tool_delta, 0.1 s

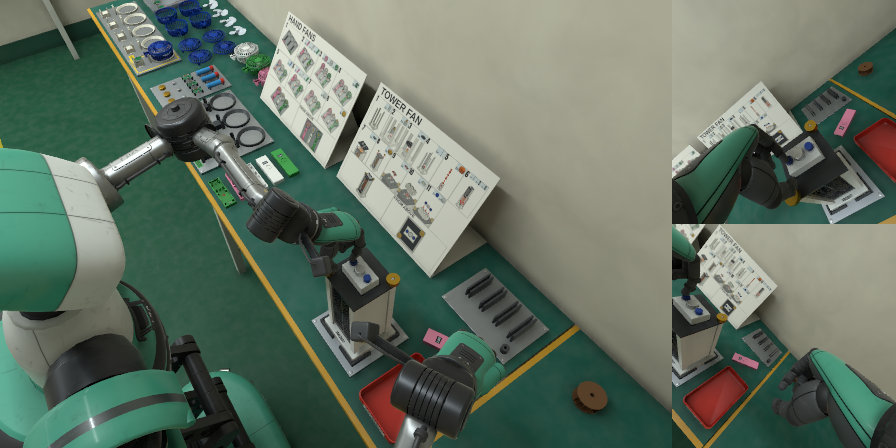R 135 653 230, 0 100 0, 67 0 74, 5, tips 15 33 125, 15 61 126, 7 43 74, -10 40 66, -21 39 60. L -12 707 466, 2 100 1, -84 2 -54, 13, tips 15 -27 124, 15 -66 125, 6 -43 74, -10 -40 66, -22 -39 59. Base. Camera 985, -3 79 61, 100 4 0

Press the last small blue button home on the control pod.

R500501500t500500500i500500500m500500500l499500499 L499500505499500500501t500500500i500500500m500500499r500500500l500500500 B500500500
